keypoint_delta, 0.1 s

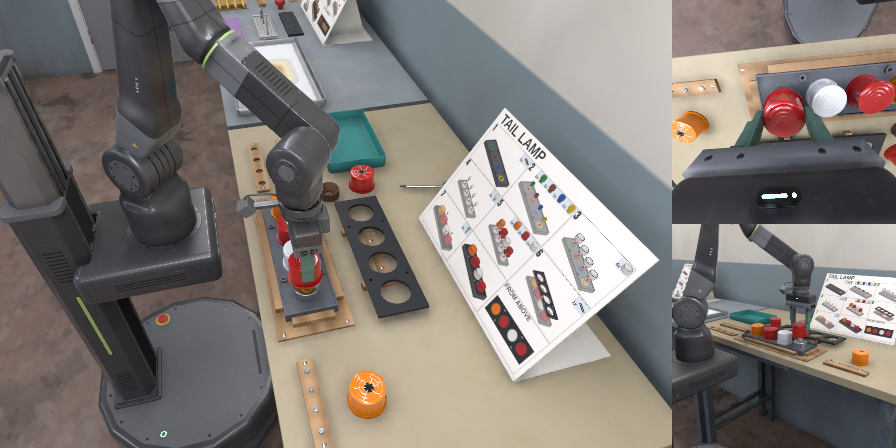R -57 653 591, 0 100 0, -24 0 97, 57. Base. Camera 760, 0 69 73, 100 0 0

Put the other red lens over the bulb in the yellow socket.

R500519499500501505502501496 B500500500
